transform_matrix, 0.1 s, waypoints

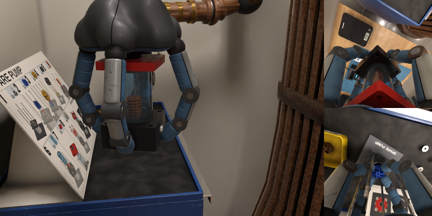R 480 -179 88, 0 0 -100, 54 84 0, 27, tips 0 -23 179, 24 0 179, 0 23 179, -23 0 179. L 480 410 228, 0 0 -100, -31 -95 0, 65, tips 0 41 179, 42 0 178, -1 -43 178, -43 1 178. Base. Camera 490 804 382, -11 -94 -31, -99 13 -2
right matrix: -0.841 0.540 -0.003 0.480 0.540 0.841 -0.004 -0.179 0.000 -0.005 -1.000 0.088; gripper: 0.027; thumb: 0.000 -0.023 0.179; index: 0.024 0.000 0.179; middle: 0.000 0.023 0.179; ring: -0.023 0.000 0.179
left matrix: 0.949 -0.314 -0.003 0.480 -0.314 -0.949 -0.003 0.410 -0.002 0.003 -1.000 0.228; gripper: 0.065; thumb: 0.000 0.041 0.179; index: 0.042 0.000 0.178; middle: -0.001 -0.043 0.178; ring: -0.043 0.001 0.178
base: 0.000 0.000 0.000

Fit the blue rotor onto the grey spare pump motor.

right matrix: -0.838 0.545 0.000 0.480 0.545 0.838 0.001 -0.179 0.001 0.001 -1.000 0.079; gripper: 0.013; thumb: 0.000 -0.020 0.178; index: 0.020 0.001 0.177; middle: 0.000 0.019 0.177; ring: -0.020 -0.001 0.178
left matrix: 0.948 -0.319 0.002 0.480 -0.319 -0.948 0.000 0.409 0.002 0.000 -1.000 0.228; gripper: 0.050; thumb: -0.001 0.015 0.167; index: 0.007 0.003 0.161; middle: 0.000 -0.009 0.161; ring: -0.008 0.002 0.161
base: 0.000 0.000 0.001
